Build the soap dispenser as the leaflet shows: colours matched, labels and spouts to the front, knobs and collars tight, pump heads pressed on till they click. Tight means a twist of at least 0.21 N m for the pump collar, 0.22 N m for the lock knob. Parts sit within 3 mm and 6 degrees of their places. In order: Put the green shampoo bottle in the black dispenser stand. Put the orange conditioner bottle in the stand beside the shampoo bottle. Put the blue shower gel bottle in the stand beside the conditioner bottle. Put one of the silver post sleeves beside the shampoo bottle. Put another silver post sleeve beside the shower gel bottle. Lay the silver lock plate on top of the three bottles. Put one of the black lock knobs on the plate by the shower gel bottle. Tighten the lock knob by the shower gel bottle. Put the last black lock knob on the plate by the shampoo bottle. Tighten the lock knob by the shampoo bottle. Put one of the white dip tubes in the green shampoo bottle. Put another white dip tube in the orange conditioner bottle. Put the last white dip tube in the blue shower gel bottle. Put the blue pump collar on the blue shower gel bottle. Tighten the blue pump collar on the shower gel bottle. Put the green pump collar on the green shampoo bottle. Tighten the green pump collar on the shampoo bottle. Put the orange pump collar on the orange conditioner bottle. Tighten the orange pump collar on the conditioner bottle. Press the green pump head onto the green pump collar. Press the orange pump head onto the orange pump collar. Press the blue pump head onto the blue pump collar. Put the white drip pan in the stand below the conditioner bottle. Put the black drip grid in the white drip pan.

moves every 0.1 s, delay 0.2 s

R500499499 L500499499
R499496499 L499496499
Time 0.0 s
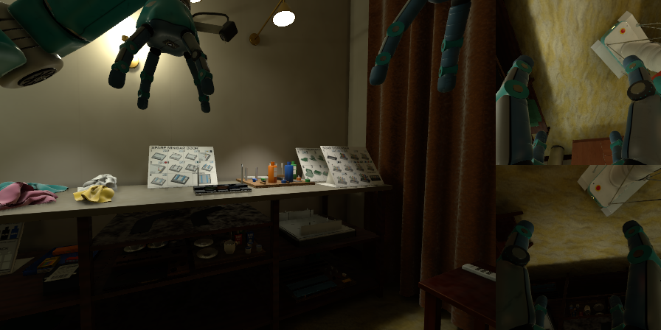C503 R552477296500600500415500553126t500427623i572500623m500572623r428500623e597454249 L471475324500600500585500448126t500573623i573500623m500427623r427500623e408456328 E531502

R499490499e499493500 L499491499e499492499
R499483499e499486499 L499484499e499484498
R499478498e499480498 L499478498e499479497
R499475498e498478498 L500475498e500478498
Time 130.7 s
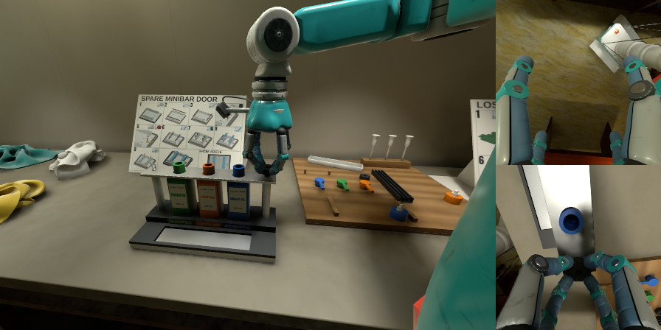C523 R510538339502600500588499548022t500483622i518500622m500519622r482500623e580470346 L399470221500600500570500572126t500573623i573500623m500427623r427500623e384450159 E454523

R501499500500499500500t500510495i486499493m500486493r515499493 L501498500
R501499500500497500500t500503499i495500498m500495498r505500498
R501499500500496500500t500499500i501500500m500501500r499500500
R501499500500492500500t500498500i502500500m500502500r498500500
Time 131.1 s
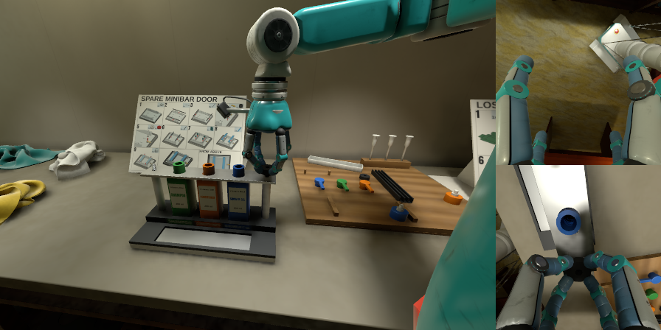C523 R510538339502600500588499547023t500483622i518500622m500519622r482500623e580470346 L399471221500600500570500572126t500573623i573500623m500427623r427500623e384450159 E454523

R501499500500473500500t500497500i503500500m500503500r497500500
R501499499500453500500t500497500i504500500m500504500r497500500
R501499499499444500500t500497500i503500500m500502500
R500498499499443500500i501500500m500501500
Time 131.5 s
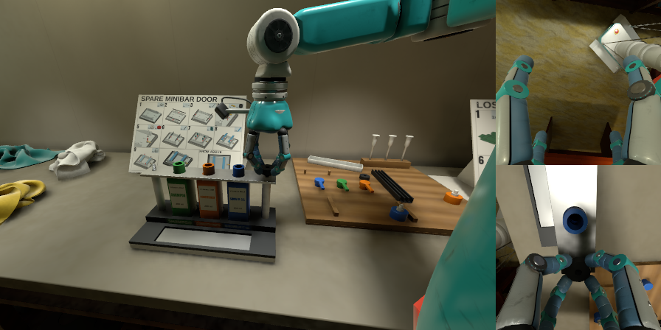C523 R511538339502600500577499564028t500480623i520500622m500521623r479500623e580470345 L399471221500600500570500572126t500573623i573500623m500427623r427500623e384450159 E454523

R500498500499443500500i501500500m500501500r498500500
R500499500500442500500t500499500
R500499500500442500500t500499500i501500500e498497500
R500498499499442500500t500499500m500501500r499500500
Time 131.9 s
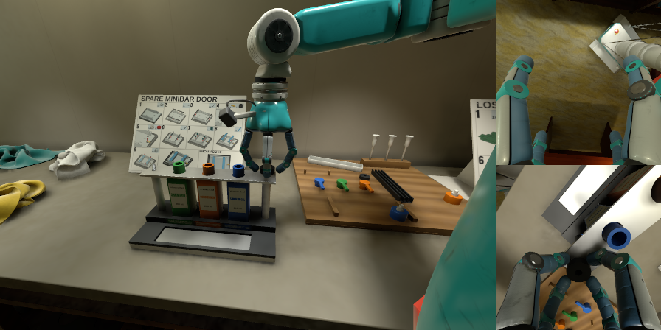C523 R510538339501600500514500599033t500477623i523500623m500523623r477500623e580470345 L399471221500600500570500572126t500573623i573500623m500427623r427500623e384450159 E454523

R501498499499443499500i501500500
R501499500499443499500
R500499500499442500500
R500498499499442500500
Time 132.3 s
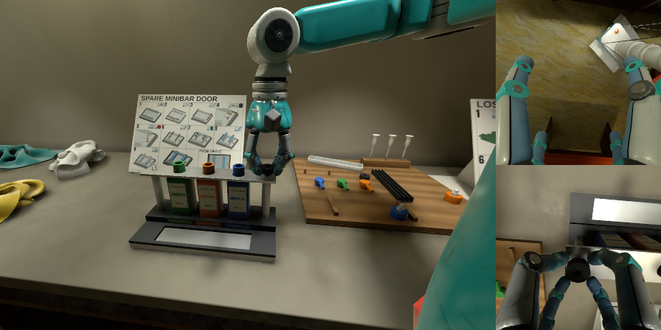C523 R511538339502600500426501567035t500476623i524500623m500524623r476500623e580469345 L399470221500600500570500572126t500573623i573500623m500427623r427500623e384450159 E454523

R501498499500443500500e500497500
R501499499500443500500
R500499500499442500500
R500499499499442500500
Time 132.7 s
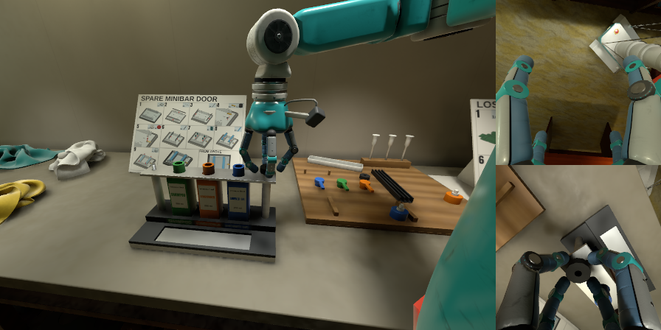C523 R511538339502600500400502497035t500476623i524500623m500524623r476500623e580469345 L399470221500600500570500572126t500573623i573500623m500427623r427500623e384449159 E454523

R500498500499443500500
R501498500499443499500
R501499499500442500500
R500499499500442500500e500496500
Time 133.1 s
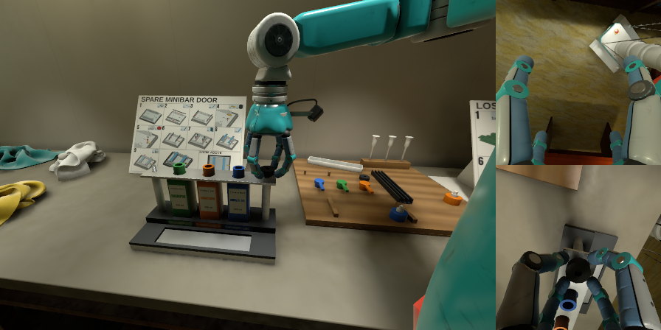C523 R510539339501600500446500416035t500476623i524500623m500524623r476500623e580470345 L399471221500600500570500572126t500573623i573500623m500427623r427500623e384450158 E454523

R501498499499443500500
R500498500499443500500
R500498500500442500500
R501499500500442500500
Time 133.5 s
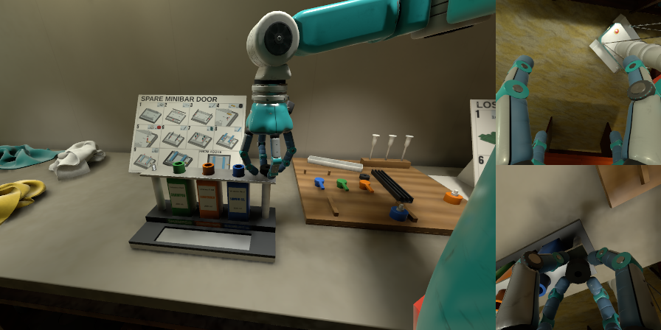C523 R511539339502600500530499405035t500476623i524500623m500524623r476500623e580469346 L399471221500600500570500572126t500573623i573500623m500427623r427500623e384450159 E454523

R501499499499443500500
R501498500499447500500
R501498500500466500500
hold
